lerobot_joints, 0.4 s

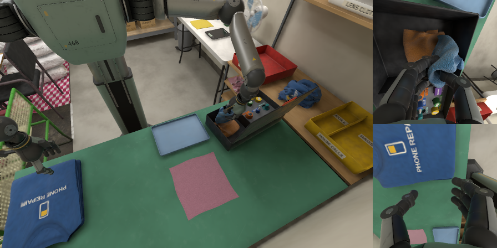R joints 92 62 -109 124 -75 -9 -29, 404 -293 178, 0 0 -100, -100 0 0, 70, tips 0 -45 145, 23 42 147, 0 43 147, -23 43 147. L joints 92 68 -126 78 -70 12 109, 398 557 104, -23 -4 -97, -96 -16 23, 1, tips 0 9 145, 23 1 145, 0 -10 149, -23 1 145. Torso joints 835. Base. Camera 863 120 820, -55 21 -81, 36 93 0
{"right_j1.pos": 92.2, "right_j2.pos": 61.5, "right_j3.pos": -109.4, "right_j4.pos": 124.0, "right_j5.pos": -74.7, "right_j6.pos": -9.1, "right_j7.pos": -28.9, "right_grip.pos": 56, "right_thumb_x.pos": 0.0, "right_thumb_y.pos": -45.1, "right_thumb_z.pos": 145.2, "right_index_x.pos": 23.0, "right_index_y.pos": 42.5, "right_index_z.pos": 146.6, "right_middle_x.pos": 0.0, "right_middle_y.pos": 42.6, "right_middle_z.pos": 146.5, "right_ring_x.pos": -23.0, "right_ring_y.pos": 42.7, "right_ring_z.pos": 146.9, "left_j1.pos": 91.7, "left_j2.pos": 68.2, "left_j3.pos": -125.5, "left_j4.pos": 77.8, "left_j5.pos": -69.5, "left_j6.pos": 11.8, "left_j7.pos": 108.8, "left_grip.pos": 1, "left_thumb_x.pos": 0.0, "left_thumb_y.pos": 8.7, "left_thumb_z.pos": 145.5, "left_index_x.pos": 23.0, "left_index_y.pos": 0.6, "left_index_z.pos": 145.3, "left_middle_x.pos": 0.0, "left_middle_y.pos": -10.1, "left_middle_z.pos": 148.7, "left_ring_x.pos": -23.0, "left_ring_y.pos": 0.8, "left_ring_z.pos": 144.5, "t1.pos": 834.7, "forward.pos": 0.0, "left.pos": 0.0, "turn_left.pos": 0.0}

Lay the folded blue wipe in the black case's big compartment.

{"right_j1.pos": 92.2, "right_j2.pos": 61.5, "right_j3.pos": -109.4, "right_j4.pos": 124.0, "right_j5.pos": -74.7, "right_j6.pos": -9.1, "right_j7.pos": -28.9, "right_grip.pos": 56, "right_thumb_x.pos": 0.0, "right_thumb_y.pos": -45.3, "right_thumb_z.pos": 145.2, "right_index_x.pos": 23.0, "right_index_y.pos": 42.5, "right_index_z.pos": 146.5, "right_middle_x.pos": 0.0, "right_middle_y.pos": 43.5, "right_middle_z.pos": 146.5, "right_ring_x.pos": -23.0, "right_ring_y.pos": 43.4, "right_ring_z.pos": 146.8, "left_j1.pos": 87.7, "left_j2.pos": 63.9, "left_j3.pos": -125.3, "left_j4.pos": 71.8, "left_j5.pos": -66.5, "left_j6.pos": 14.2, "left_j7.pos": 108.0, "left_grip.pos": 0, "left_thumb_x.pos": 0.0, "left_thumb_y.pos": -4.9, "left_thumb_z.pos": 139.1, "left_index_x.pos": 23.0, "left_index_y.pos": 3.5, "left_index_z.pos": 144.0, "left_middle_x.pos": 0.0, "left_middle_y.pos": 2.5, "left_middle_z.pos": 143.9, "left_ring_x.pos": -23.0, "left_ring_y.pos": 1.6, "left_ring_z.pos": 144.1, "t1.pos": 834.7, "forward.pos": 0.0, "left.pos": 0.0, "turn_left.pos": 0.0}
